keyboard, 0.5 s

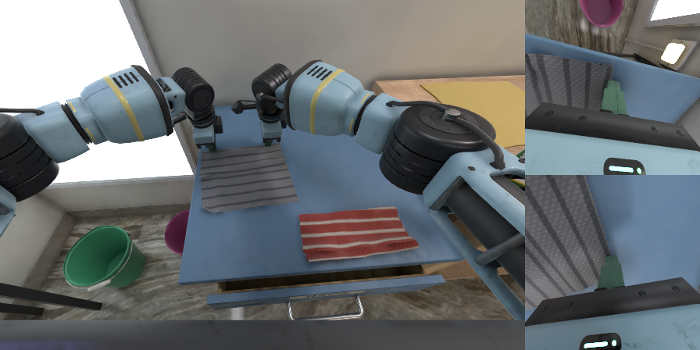R 17 435 472, -3 98 20, -11 -21 97, 0. L -153 436 450, -2 98 19, -12 -19 97, 0. Base. Head 0 52. Camera 572, 0 79 62, 100 0 0

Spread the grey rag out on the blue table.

R> r19 s1 k1 q1 z11 L> r17 s1 z15
